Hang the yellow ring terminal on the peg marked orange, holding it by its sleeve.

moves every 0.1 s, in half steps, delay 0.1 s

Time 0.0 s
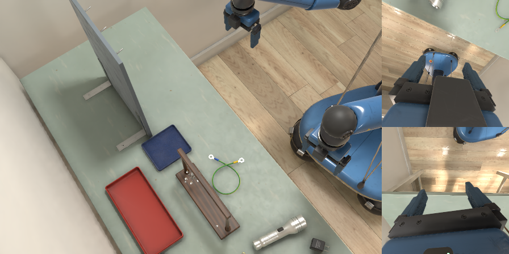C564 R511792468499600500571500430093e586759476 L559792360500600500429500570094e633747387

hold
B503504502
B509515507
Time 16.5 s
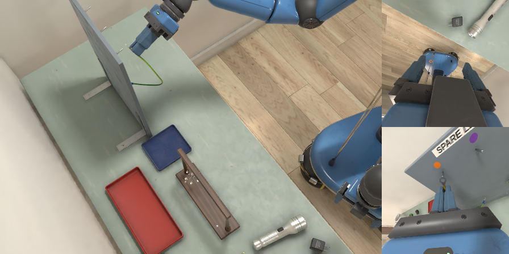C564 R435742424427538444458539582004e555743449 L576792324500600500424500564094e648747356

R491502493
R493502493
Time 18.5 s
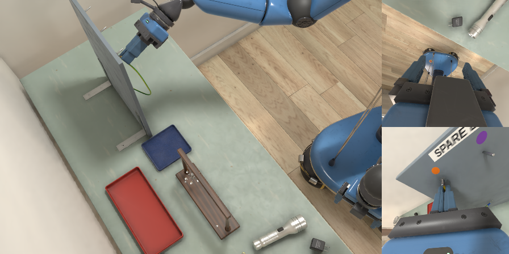C564 R429745419427538444458539582010e550739448 L576792324500600500424500564094e648747356

hold
hold
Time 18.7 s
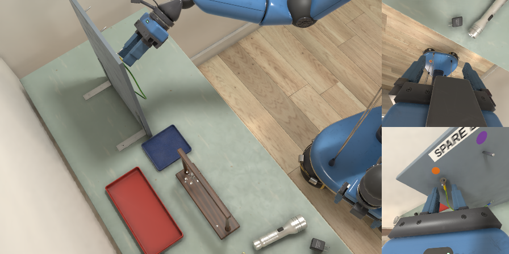C564 R429745419427538444458539582035e550739448 L576792324500600500424500564094e648747356

hold
R502498502
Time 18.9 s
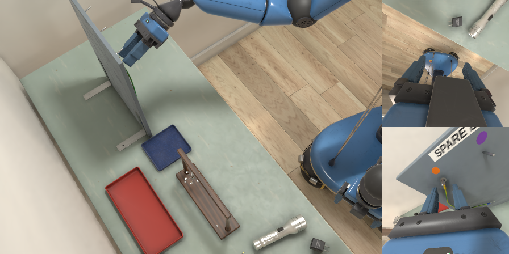C564 R429745419427538444458539582035e550739448 L576792324500600500424500564094e648747356

R509494507
R519490514
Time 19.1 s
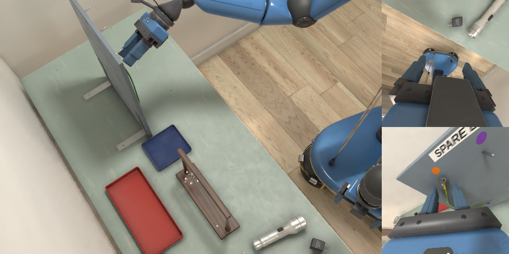C564 R430744420427538444458539582035e550739448 L575792324500600500424500564094e648747356

R532484523
R545482532
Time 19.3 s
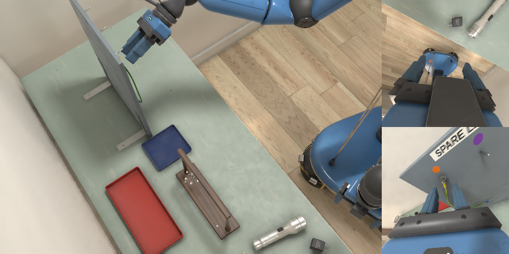C564 R432743422427538444458539582035e551740448 L575792324500600500424500564094e648747356

R558484541
R564486546
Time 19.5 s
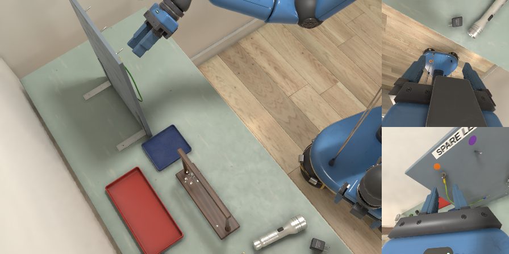C564 R439741427426538444458539582035e557744451 L575792324500600500424500564094e648747356

R558490541
R549494533
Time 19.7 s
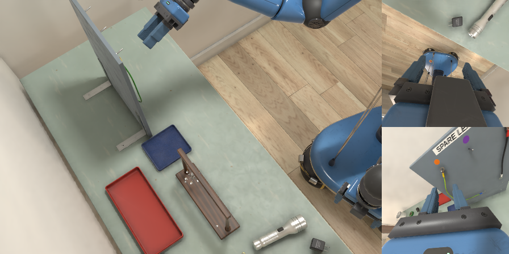C564 R444740431426538444458539582035e560746451 L576792324500600500424500564094e648747356

R532496521
R517498512
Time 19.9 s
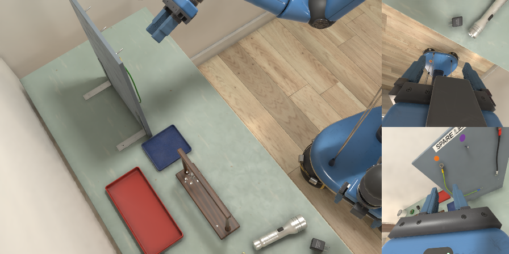C564 R450739434426538444458539582035e565749453 L576792324500600500424500564094e648747356

R508500505
hold
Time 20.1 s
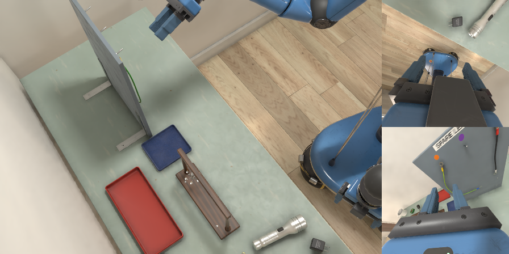C564 R451739435427538444458539582035e565749453 L576792324500600500424500564094e648747356

hold
hold
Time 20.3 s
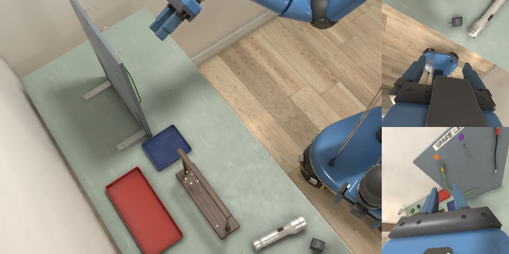C564 R451739435427538444458539582035e565749453 L575792324500600500424500564094e648747356

hold
hold
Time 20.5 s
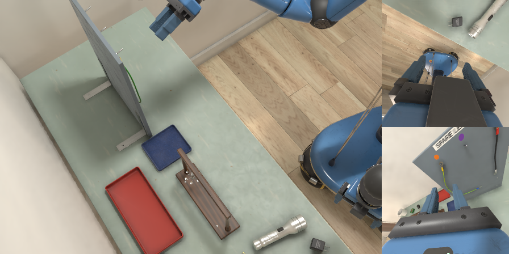C564 R451739435427538444458539582035e565749453 L576792324500600500424500564094e648747356

hold
hold
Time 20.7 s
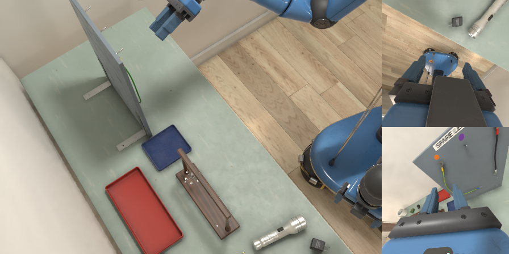C564 R451739435427538444458539582035e565749453 L576792324500600500424500564094e648747356

hold
hold
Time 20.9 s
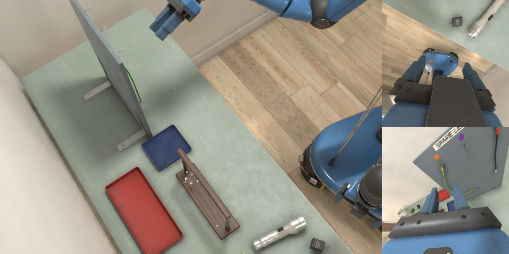C564 R451739435427538444458539582035e565749453 L576792324500600500424500564094e648747356

done
